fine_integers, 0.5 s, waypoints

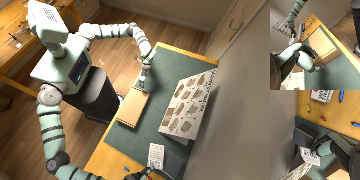R 656 -399 994, 65 76 -4, 0 -5 -100, 0, tips 13 35 105, 18 45 105, 3 44 106. L 487 62 981, 0 0 -100, -2 100 0, 31, tips 13 -18 104, 18 -61 105, 4 -61 105. Base. Camera 600 -324 1734, -18 38 -91, 96 28 -7
65555,-39891,99440,-15469,5477,-5762,0,1283,3527,10451,1822,4523,10514,291,4406,10551,48666,6207,98119,-365,31387,1,3058,1275,-1776,10413,1795,-6080,10508,350,-6107,10494,0,0,0

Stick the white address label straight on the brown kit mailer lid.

59449,-32890,99741,-16347,798,-2004,0,1297,3982,10306,1782,4371,10507,325,4293,10493,48735,6217,98057,-364,31393,-1,3134,1288,-1694,10424,1791,-6109,10520,348,-6127,10508,1,-26,7
